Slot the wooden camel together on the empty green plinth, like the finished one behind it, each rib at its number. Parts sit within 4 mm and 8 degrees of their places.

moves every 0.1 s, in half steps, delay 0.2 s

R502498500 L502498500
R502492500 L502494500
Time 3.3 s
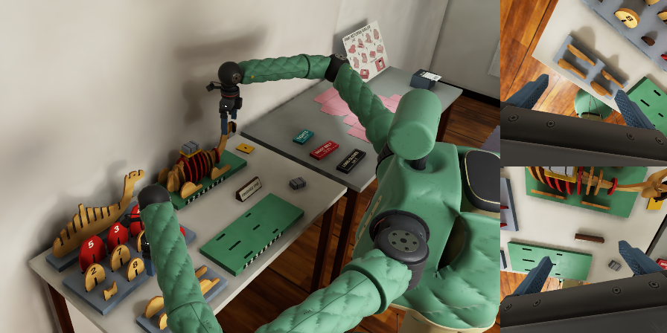C536 R487742650500600500527500596110e596705712 L442759494500600500527500596110e497721381

R502482500e487488497 L502482500e492490510
R502468498e487472497 L502468498e494474508
R503454497e487458497 L503454497e494460508
R504444499e487454497 L504446499e492456510
R504438499e487452495 L502438500e490452510
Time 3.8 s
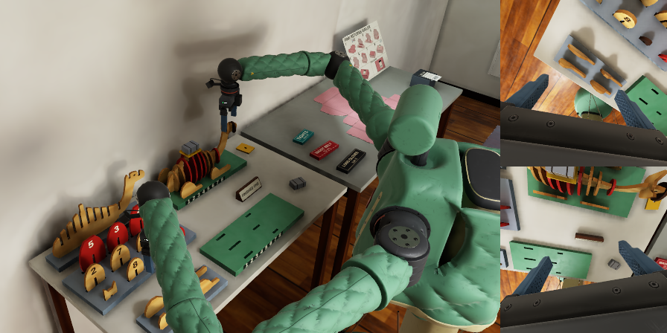C536 R487736650500600500527500596110e596699712 L442754494500600500527500596110e497716381

R502450500e487460495 L502450500e490458510
R502464498e485468495 L502462500e492470510
R502466498e485470497 L502466500e492472510
R502456500e487462497 L502456500e492464510
R502454500e487458497 L502454500e492460510
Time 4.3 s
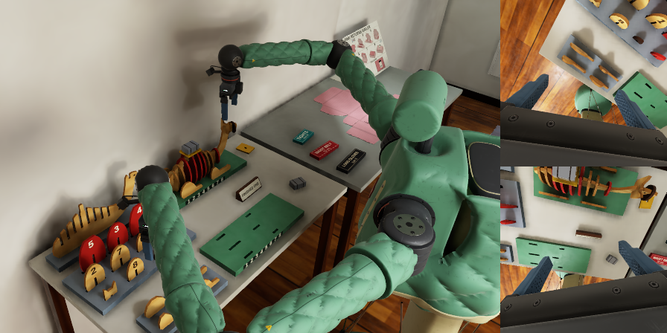C536 R487724650500600500527500596110e596688712 L442742494500600500527500596110e497705382

R504454499e487458497 L504454499e492460510
R504450499e485454495 L502450500e492456508
R502452500e487456497 L502452498e492458510
R502462498e487460497 L502464498e494462508
R502474498e487472497 L502474500e494472510
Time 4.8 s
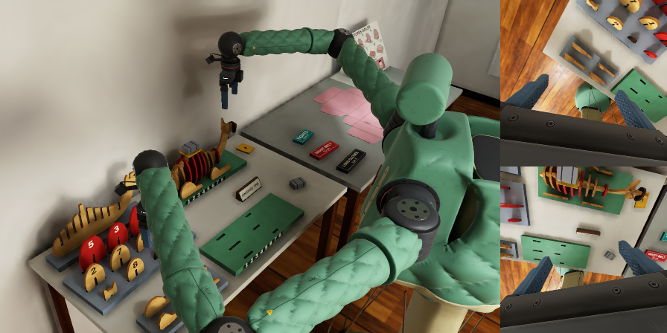C536 R487712650500600500527500596110e596676712 L442730494500600500527500596110e497693381

hold
hold
hold
hold
hold
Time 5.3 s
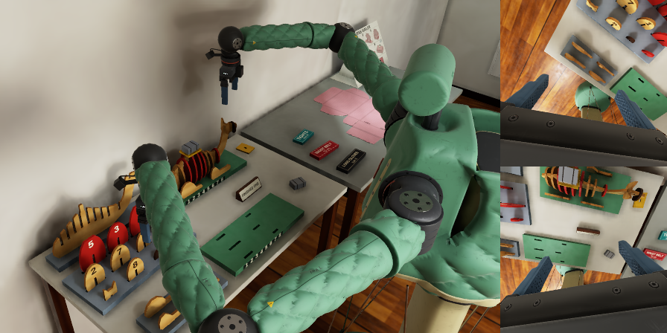C536 R487709650500600500527500596110e596672712 L442727494500600500527500596110e497689381

B500501500
B502505498
B504513495
B506522493
B508530490
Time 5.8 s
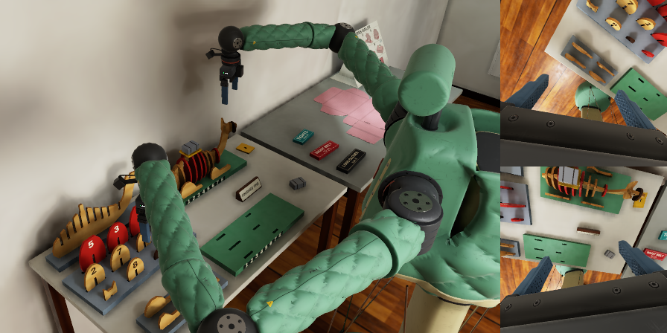C536 R487709650500600500527500596110e596672710 L441726494500600500527500596110e495689380

B511537488
B513544485
B516551483
L502498498 B517554482
B517557481
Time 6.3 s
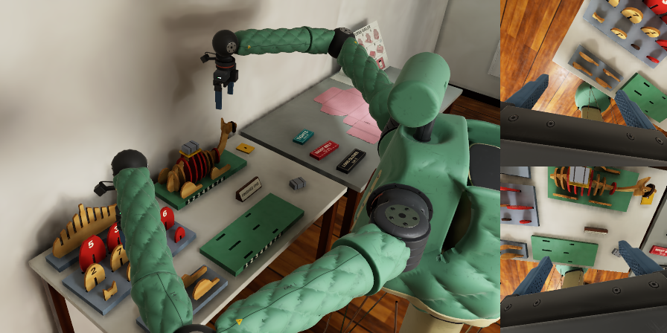C536 R481709638500600500532500595110e593672693 L428727485500600500532500595110e477689369

B518560480
B519564479
B520564479
B519562479
B518559480
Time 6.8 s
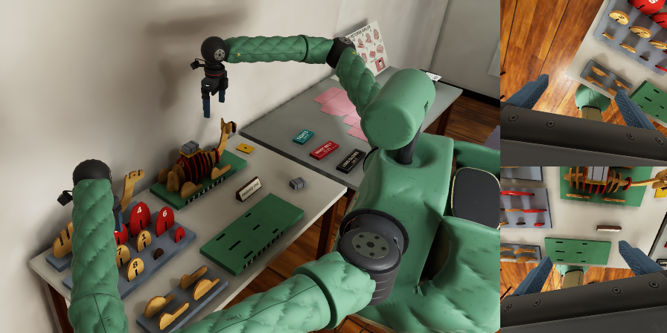C536 R472709622500600500539500592110e588672668 L408727473500600500539500592110e447689353

B517556481
B516552482
B514546485
B512541486
B510533489
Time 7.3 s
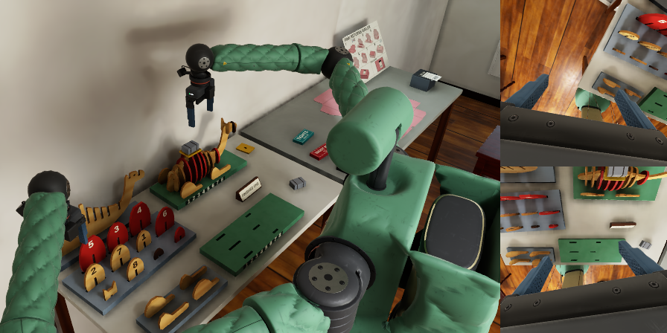C536 R462709607500600500545500589110e582672646 L388727463500600500545500589110e420688342

B508526491
B505517495
B502509497
hold
hold
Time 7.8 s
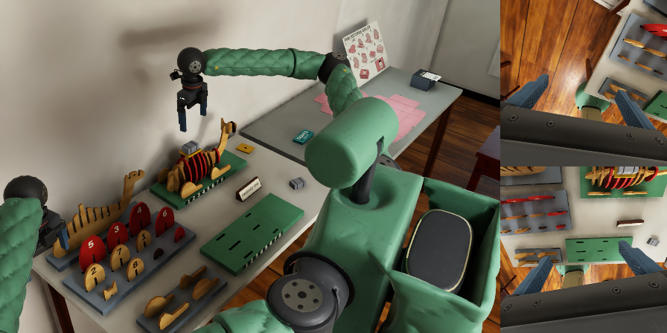C536 R458709601500600500547500588110e579672638 L380727459500600500547500588110e409688337

hold
hold
hold
R502510481500502500460
R506526464500504500460
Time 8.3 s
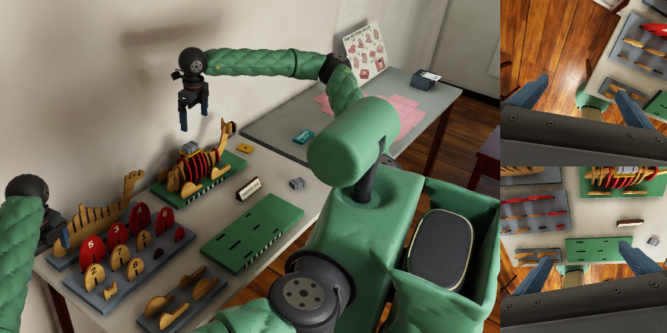C536 R459709602500600500547500588110e579672637 L380727459500600500547500588110e409689337

R512548442500512500460
R513566423500522500460
R515578411500538500460
R514578409500550500500e463518498
R516580406500558500500e458516497
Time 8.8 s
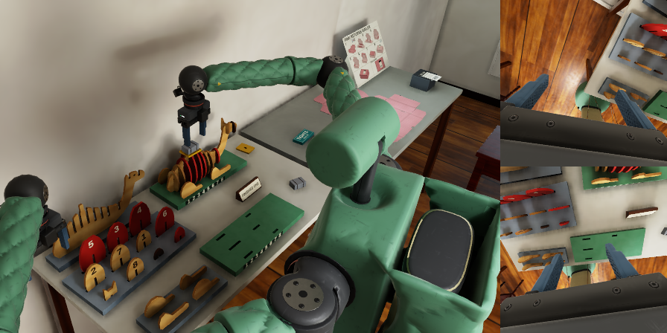C536 R461723586500600500562500579051e576677637 L380727459500600500547500588110e409689337

R515582404500562500500
R516580408500562502500
R516580408498562502500
R516580408498564500500
R514580409498564500500e429536485
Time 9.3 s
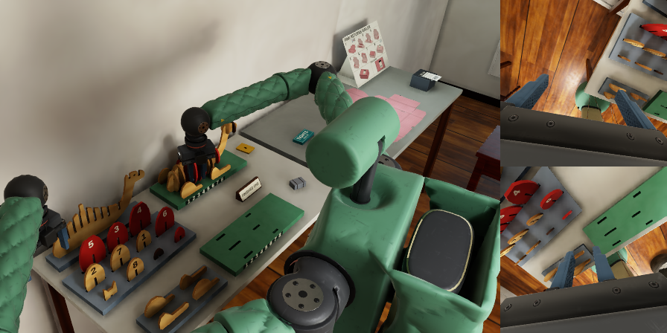C536 R464745562500600501594500535030e566683637 L380727459500600500547500588110e409688337

R514580409500564500500e427538486
R514580409500562500500e421544479
R516578408500562500500e423550478
R516582408498562500500e424560474
R516578408498560502500
